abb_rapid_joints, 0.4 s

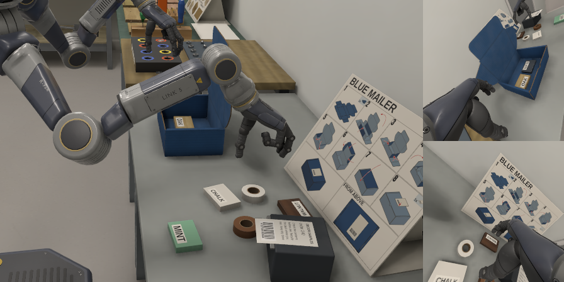R joints 46 61 -44 70 42 -79 0, 626 -375 145, -1 0 -100, 100 0 -1, 82, tips 15 -2 124, 24 95 125, 7 95 125, -10 40 66, -21 39 59. L joints 42 46 -31 102 55 -101 -20, 501 224 192, 6 -6 -100, -78 62 -8, 82, tips 15 2 124, 23 -95 126, 6 -95 125, -10 -40 66, -21 -39 59. Torso joints 552. Base. Camera 255 -1266 649, 25 86 -45, 97 -24 7
T_ROB_R: MoveAbsJ [46.2,60.7,-43.6,70.2,42.1,-78.6,-0.3], vmax, fine, tool0;
T_ROB_R: g_MoveTo 82.0;
T_ROB_R: Set_thumb [15.3,-2.2,124.3];
T_ROB_R: Set_index [24.2,94.9,125.3];
T_ROB_R: Set_middle [6.7,94.8,125.3];
T_ROB_R: Set_ring [-9.9,40.2,66.1];
T_ROB_R: Set_little [-21.0,39.4,59.3];
T_ROB_L: MoveAbsJ [42.0,46.5,-31.1,102.4,55.1,-100.8,-19.6], vmax, fine, tool0;
T_ROB_L: g_MoveTo 81.9;
T_ROB_L: Set_thumb [15.0,1.8,124.3];
T_ROB_L: Set_index [23.2,-94.7,125.8];
T_ROB_L: Set_middle [5.9,-95.5,125.4];
T_ROB_L: Set_ring [-9.9,-40.4,65.9];
T_ROB_L: Set_little [-21.2,-38.8,59.4];
Set_torso [552.0];
Set_base [0.0,0.0,0.0];

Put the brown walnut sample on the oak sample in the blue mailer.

T_ROB_R: MoveAbsJ [36.1,68.8,-40.6,37.4,46.8,-62.2,-15.1], vmax, fine, tool0;
T_ROB_R: g_MoveTo 81.6;
T_ROB_R: Set_thumb [15.3,-1.5,124.3];
T_ROB_R: Set_index [24.2,95.0,125.3];
T_ROB_R: Set_middle [6.6,94.9,125.3];
T_ROB_R: Set_ring [-9.9,40.1,65.6];
T_ROB_R: Set_little [-20.7,39.4,59.3];
T_ROB_L: MoveAbsJ [42.0,46.5,-31.0,102.6,55.2,-100.9,-19.5], vmax, fine, tool0;
T_ROB_L: g_MoveTo 82.2;
T_ROB_L: Set_thumb [15.0,1.7,124.3];
T_ROB_L: Set_index [23.3,-94.7,125.7];
T_ROB_L: Set_middle [5.9,-95.3,125.4];
T_ROB_L: Set_ring [-9.9,-40.7,65.2];
T_ROB_L: Set_little [-20.9,-39.0,58.6];
Set_base [0.0,-0.2,0.0];
